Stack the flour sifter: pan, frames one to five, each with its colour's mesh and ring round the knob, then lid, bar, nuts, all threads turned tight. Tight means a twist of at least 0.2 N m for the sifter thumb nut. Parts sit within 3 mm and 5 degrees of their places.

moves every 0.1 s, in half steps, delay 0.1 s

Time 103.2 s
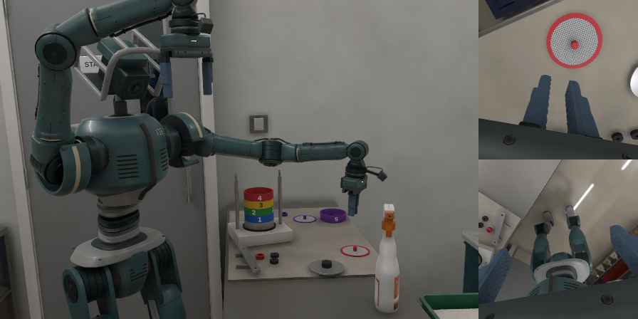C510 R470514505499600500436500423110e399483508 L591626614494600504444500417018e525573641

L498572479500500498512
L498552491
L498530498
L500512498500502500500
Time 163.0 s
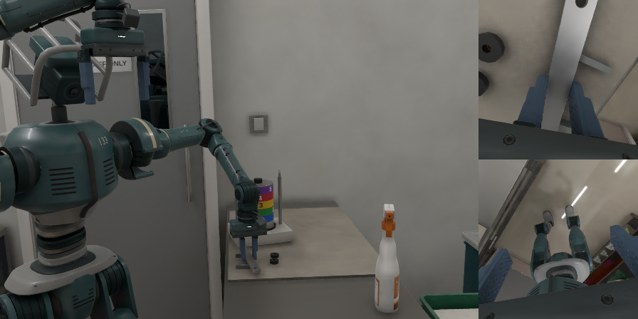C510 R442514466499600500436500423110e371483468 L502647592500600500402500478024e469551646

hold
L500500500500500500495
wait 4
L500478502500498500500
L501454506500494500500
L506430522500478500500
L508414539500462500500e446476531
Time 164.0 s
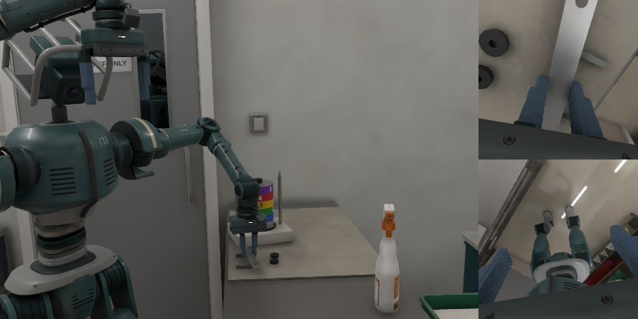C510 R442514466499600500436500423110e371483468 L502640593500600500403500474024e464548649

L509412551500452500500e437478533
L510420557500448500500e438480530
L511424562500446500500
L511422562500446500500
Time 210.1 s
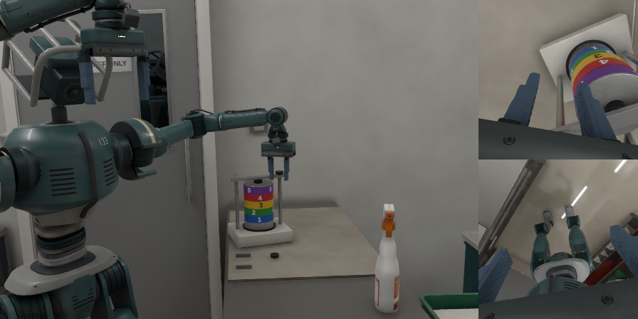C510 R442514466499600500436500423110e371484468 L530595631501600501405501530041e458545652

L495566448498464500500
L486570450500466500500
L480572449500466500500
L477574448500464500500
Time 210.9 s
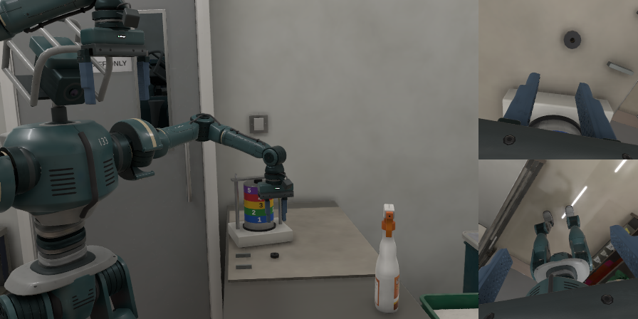C510 R442514466499600500436500423110e371484468 L524626608501600500402501478041e465548648

L491568465500478500500
L496548481500488500500
L497528493
L500510500
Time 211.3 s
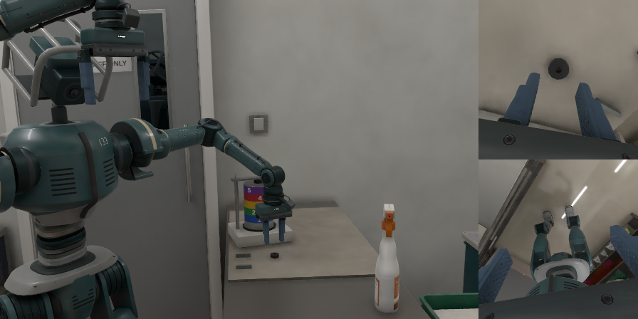C510 R442514466499600500436500423110e371484468 L523638602501600500406501465041e470551645

hold
L500500500
hold
L500502500
L500518500500498500500
L500534500
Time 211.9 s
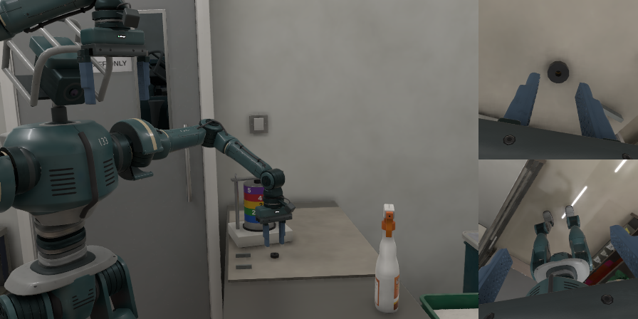C510 R442514466499600500436500423110e371484468 L523640602501600500406501465041e470551645

L500542500
L502540500
L500530500
L500518500
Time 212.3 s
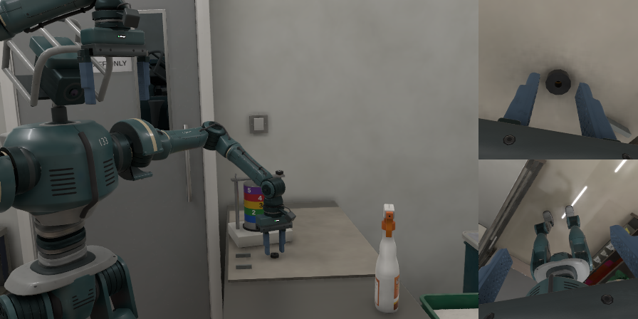C510 R442514466499600500436500423110e371484468 L523648602501600500407501464041e473554642

L500508500
hold
hold
L500500500500500500482
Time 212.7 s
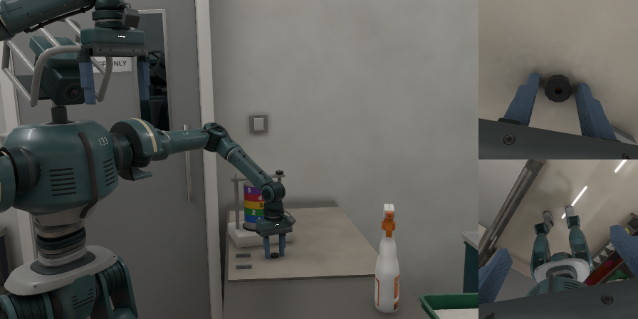C510 R442514466499600500436500423110e371484468 L523649602501600500407501464041e473554642

hold
hold
hold
hold
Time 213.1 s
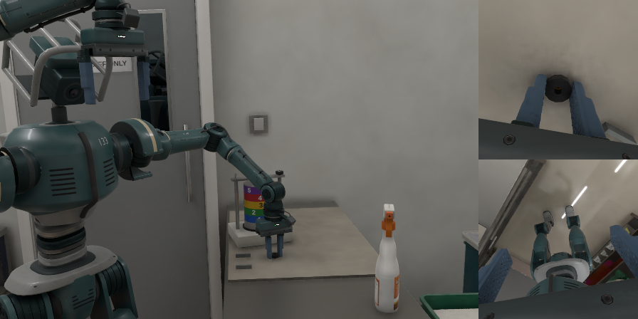C510 R442514466499600500436500423110e371484468 L523649602501600500407501464027e473554642

hold
L500480500500500500496
L497458503500498500500
L489436514500486500500
L478422526500476500500
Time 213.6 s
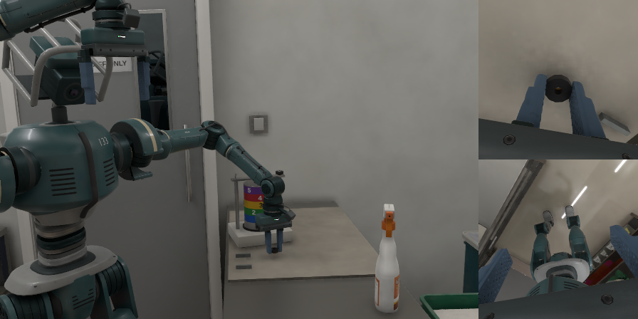C510 R442514466499600500436500423110e371484468 L521639604501600500409501458026e470551645

L472420535500470502500e445466537
L469426538500466502500
L467432538498466500500
L467432538500466500500
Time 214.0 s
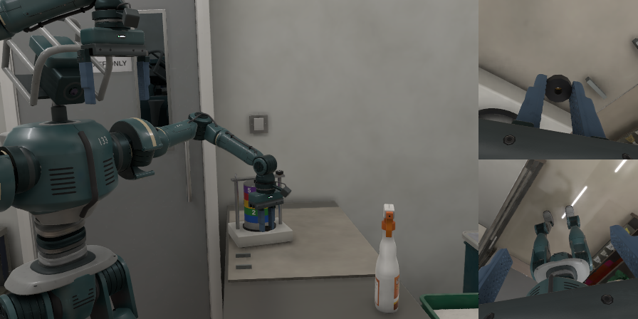C510 R442514466499600500436500423110e371483468 L514623613501600500422501437026e457543652

L470430536500466502500
L469428538500466502500
L469422538500466500500
L471418539500466500500
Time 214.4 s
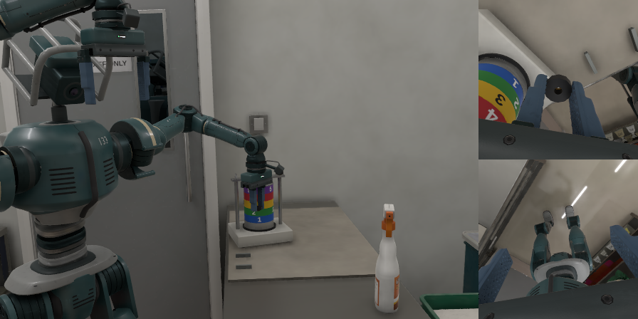C510 R442514466499600500436500423110e371483468 L507607621501600500441500420026e444537656

L472418537500466502500e445482510
L473420539500464502500e449488507
L470428543500464500500
L469436547500466500500
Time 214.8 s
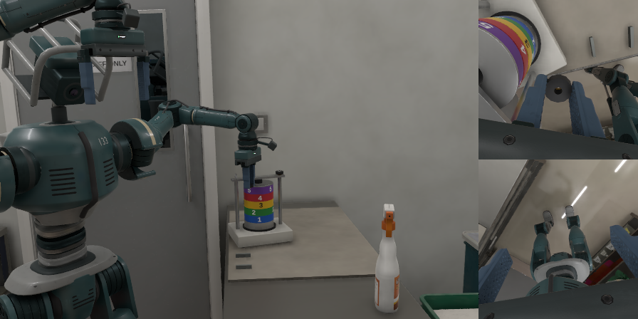C510 R442514466499600500436500423110e371484468 L502592628501600500461500408026e433533658

L467448550502466500500
L465460556502466500500
L468480552500470502500
L471496547500476502500
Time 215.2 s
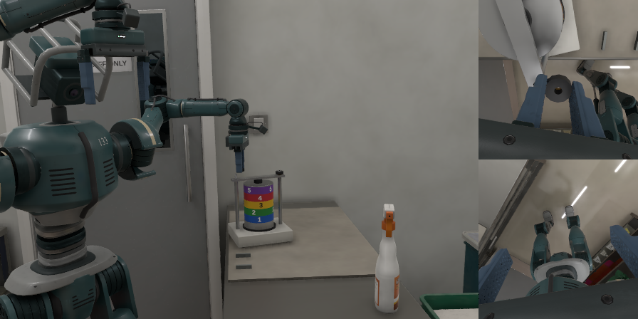C510 R442514466499600500436500423110e371484468 L494583641500600500487500401026e422530658

L481508531500484500500
L493514515500492500500
L497510503
L500504500
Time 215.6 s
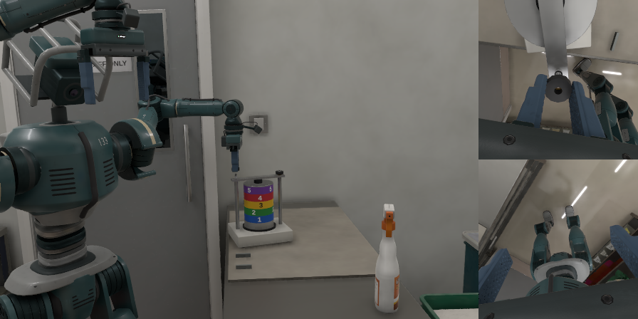C510 R442514466499600500436500423110e371484468 L492585644500600500493500400026e418530658

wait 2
L500502500
L502504500
L502506500
L500508500
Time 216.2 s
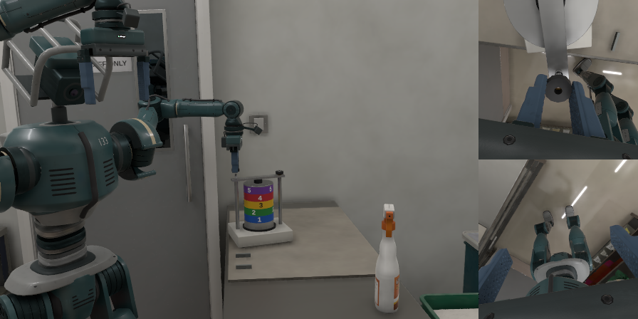C510 R442514466499600500436500423110e371484468 L492586644500600500492500400026e418530658

L500508500
L500510500
L500514500
L500518500
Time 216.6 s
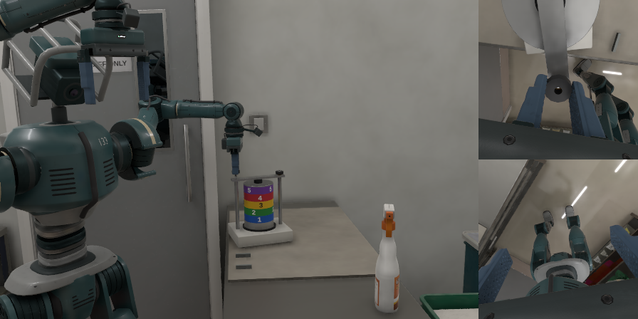C510 R442514466499600500436500423110e371484468 L492588644500600500492500400026e418530658

L500514500
hold
L500502500
hold
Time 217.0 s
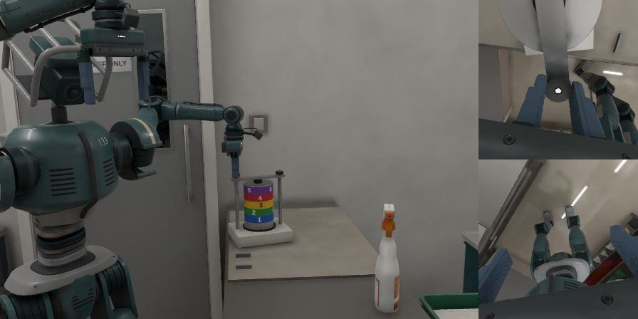C510 R442514466499600500436500423110e371484468 L492590644500600500492500400026e419531658

hold
L500502500500544500500
L500502500500586500500e498526508
L500502500500604500500
L500502500500606500500
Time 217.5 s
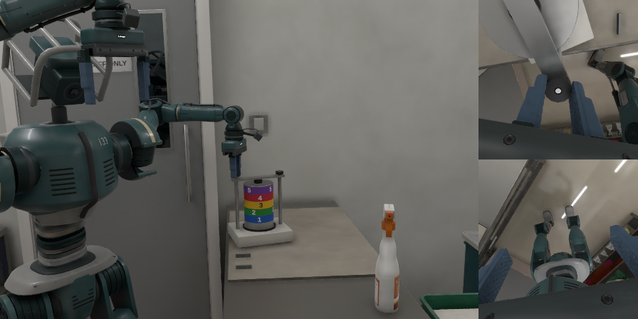C510 R442514466499600500436500423110e371483468 L492590644500600500445500417026e419534659

L500502500500606500500
L500502500500606500500
L500502500500606500500
L500502500500604500500e501522504
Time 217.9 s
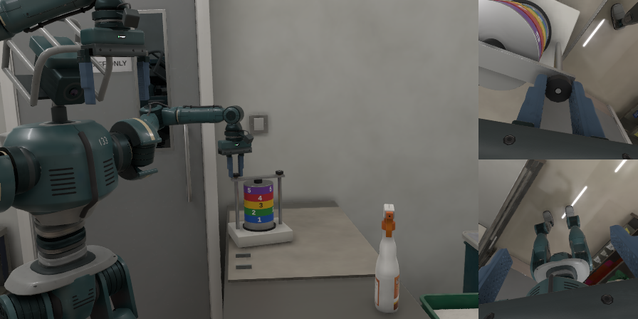C510 R442514466499600500436500423110e371483468 L492590644500600500401500489026e419537660

L500502500500606500500
L502502500500606500500
L502502500500604500500
L502502500500604500500
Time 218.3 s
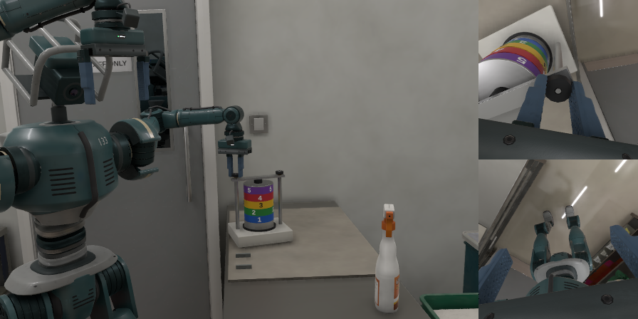C510 R442514466499600500436500423110e371483468 L492590644500600500416500555026e419541660

L502502500500606500500e502516502
L502502500500606500500
L500502500500606500500
L500502500500600500500e500516502
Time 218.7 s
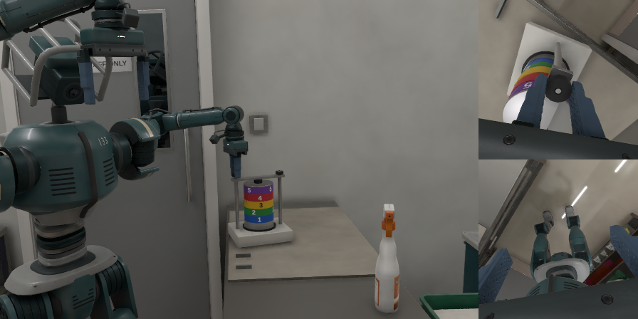C510 R442514466499600500436500423110e371483468 L492590644501600500480500598026e419544661

L500502500500562500500
hold
hold
hold
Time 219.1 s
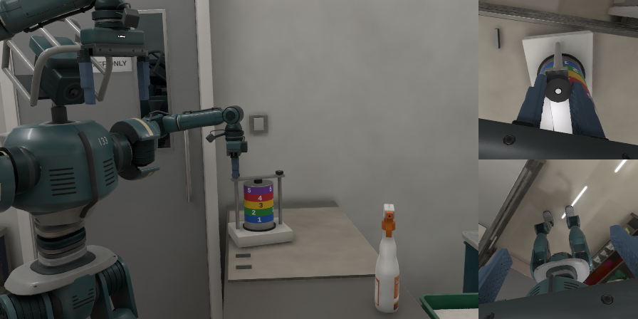C510 R442514466499600500436500423110e371483468 L492590644501600500507500600026e419545661

L502502500500500500511
hold
hold
hold
L498498500500474500500
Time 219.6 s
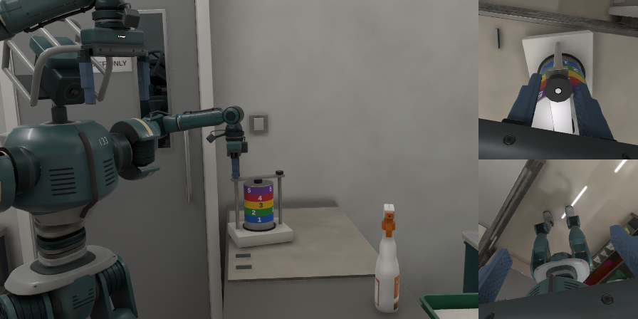C510 R442514466499600500436500423110e371483468 L492591644501600500507500600037e420545661

L498498500500430500500
L500500500500400500500
L500500500500388500500e502490498
L500500500498388500500
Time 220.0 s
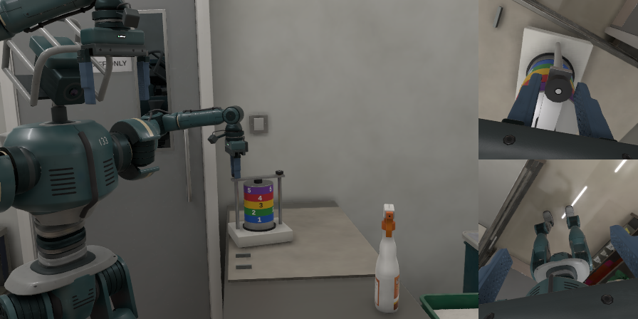C510 R442514466499600500436500423110e371483468 L492590644500600500455500589037e419543661

L500500500498388500500
L500500500500388500500
L500500500500388500500e498488498
L500500500500388500500
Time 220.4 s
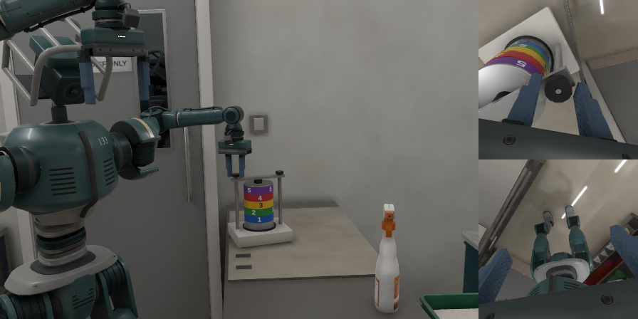C510 R442514466499600500436500423110e371483468 L492590644501600500401501516037e419540660

L500500500500388500500
L500500500500388500500
L500500500500386500500e501484496
L500500500500386500500
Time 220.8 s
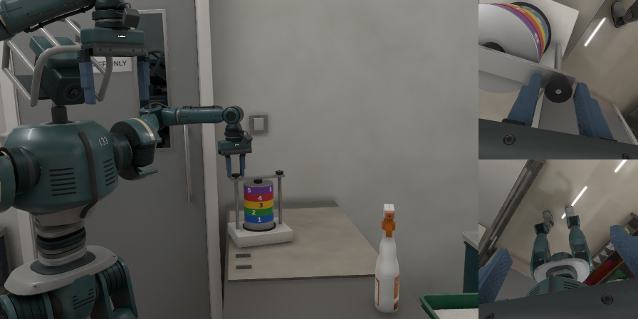C510 R442514466499600500436500423110e371484468 L492590644501600500422501438037e418536659

L500500500500388500500
L500500500500386500500
L500500500500388500500e499482496
L500500500498388500500
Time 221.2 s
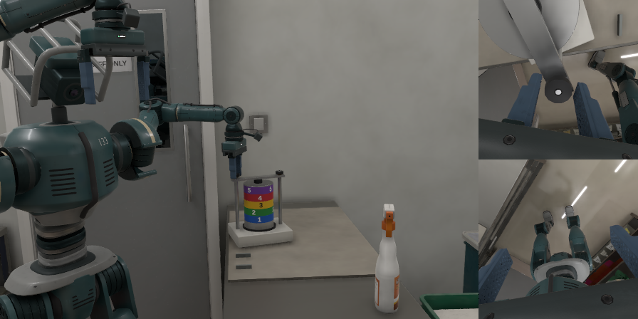C510 R442514466499600500436500423110e371484468 L492590644500600500483500401037e419531658

L500500500498388500500
L500500500500386500500
L500500500500388500500
L500500500500388500500e502478492
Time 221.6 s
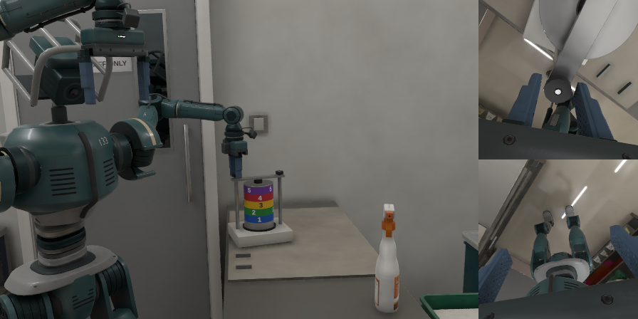C510 R442514466499600500436500423110e371484468 L492590644500600500569500428037e419526656

L500498500500386500500
L500500500500388500500
L500500500500386500500
L500500500500386500500
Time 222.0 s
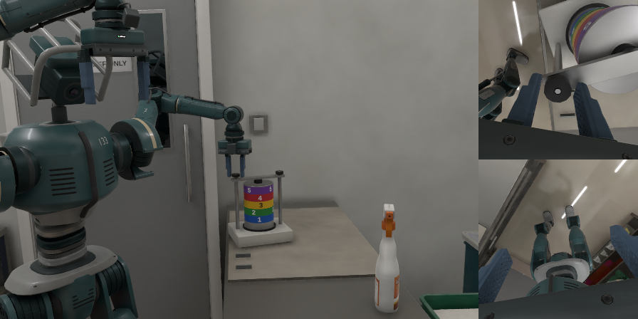C510 R442514466499600500436500423110e371483468 L492590644500600500600500493037e420520654

L500500500500388500500
L500500500500388500500
L500500500500390500500e506470483
L500500500500412500500
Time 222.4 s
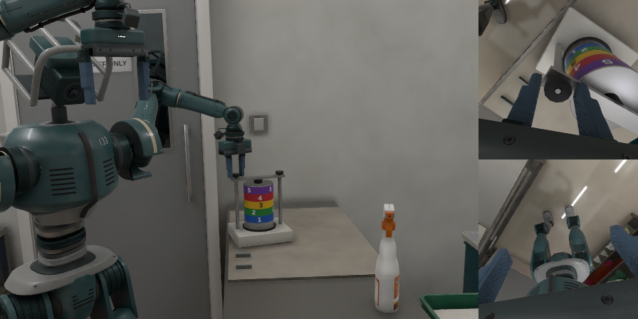C510 R442514466499600500436500423110e371483468 L492590644500600500564500577037e421512650

L500500502500456500500
hold
hold
L500500500500502498486
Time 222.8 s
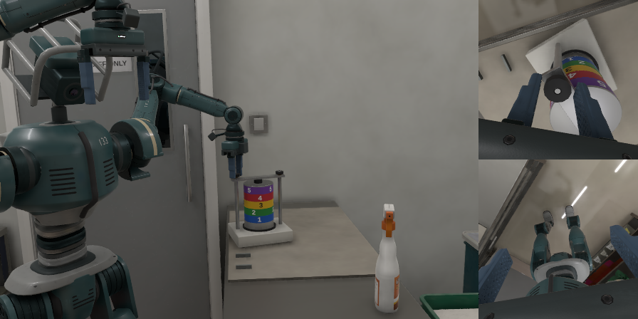C510 R442514466499600500436500423110e371483468 L492590644500600500548500588037e422511649

hold
L498500500500500500500
L500500500
hold
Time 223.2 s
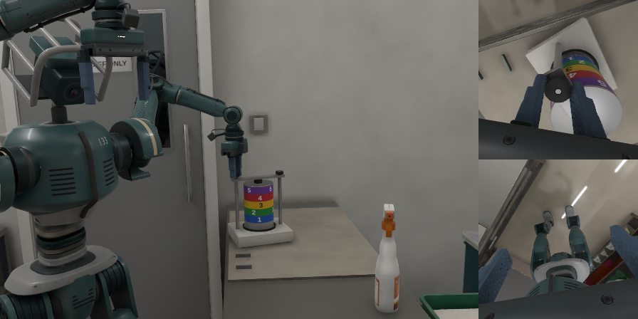C510 R442514466499600500436500423110e371483468 L492590644501600500548500588028e421511649

L500500500500500500495
L500500500500526500500
L500500500500570500500
L500500500500602500500
L500500500500612500500
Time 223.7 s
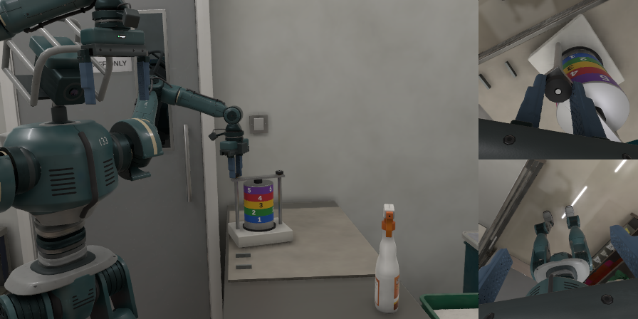C510 R442514466499600500436500423110e371483468 L492590644501600500575500567028e420515651

L500500500500612500500
L500500500500614500500
L500500500500614500500
L500500500500612500500e497536516
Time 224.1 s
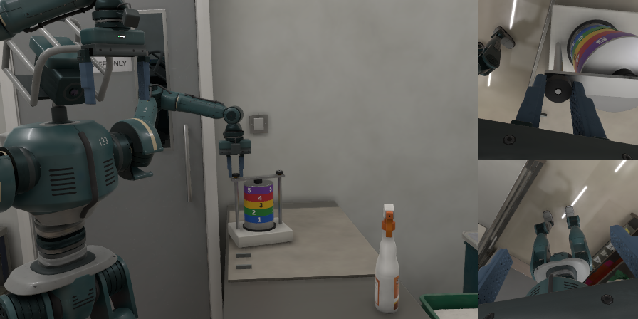C510 R442514466499600500436500423110e371483468 L492590644501600500598499479028e419522655

L500500500500612500500
L500500500500614500500
L500500500500612500500
L500500500500612500500
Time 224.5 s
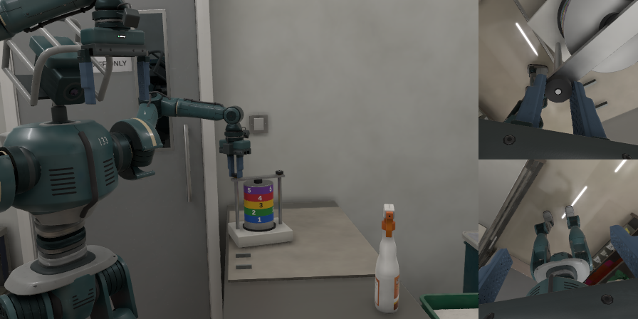C510 R442514466499600500436500423110e371483468 L492590644500600500559500419028e419528657

L500500500500614500500
L500500500500614500500
L500500500500614500500e500528508
L500500500500614500500
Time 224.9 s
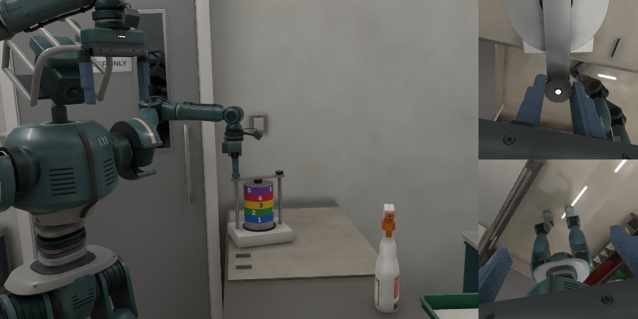C510 R442514466499600500436500423110e371483468 L492590644500600500479500402028e419533659

L500500500500612500500
L500500500500614500500
L500500500500612500500
L500500500500612500500e501524504
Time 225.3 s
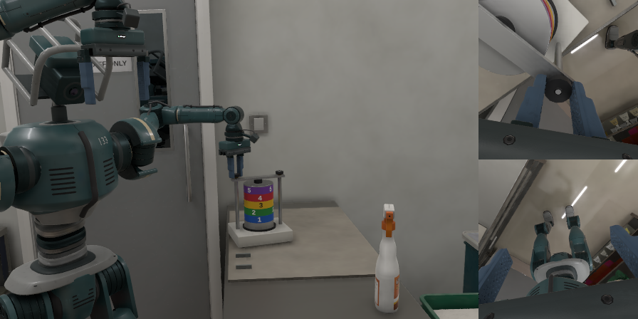C510 R442514466499600500436500423110e371483468 L492591644500600500409500459028e419537660

L500500500500614500500
L500500500500612500500
L500500500500612500500
L500500500500612500500
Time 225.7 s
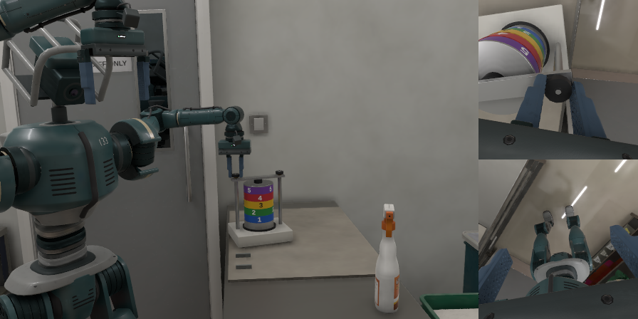C510 R442514466499600500436500423110e371484468 L492591644500600500405500530028e419541660

L500500500500614500500e502516502
L500500500500612500500
L500500500500614500500
L500500500500612500500e506516501
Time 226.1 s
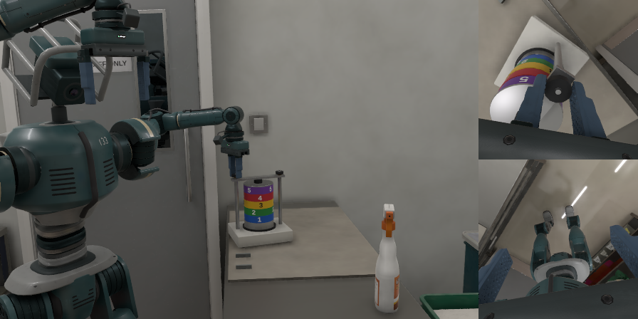C510 R442514466499600500436500423110e371483468 L492591644501600500469500595028e419544661

L500500500500588500500
L500500500500544500500
hold
hold
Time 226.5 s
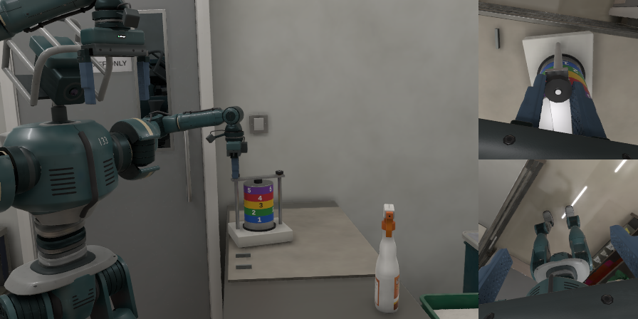C510 R442514466499600500436500423110e371483468 L492591644501600500509500600028e419545661

L500500500500500500510
hold
hold
hold
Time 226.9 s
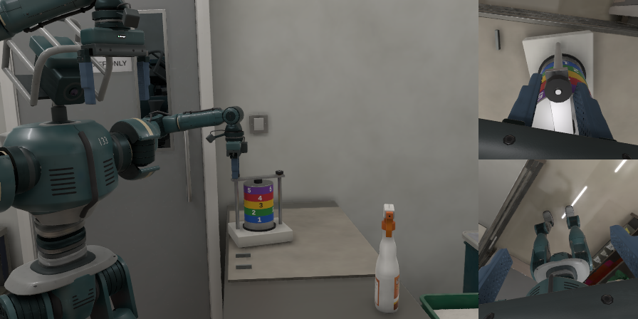C510 R442514466499600500436500423110e371483468 L492591644501600500509500600038e419545661

L500500500500492500500
L500500500500452500500
L500500500500412500500
L500500500500392500500e502492498
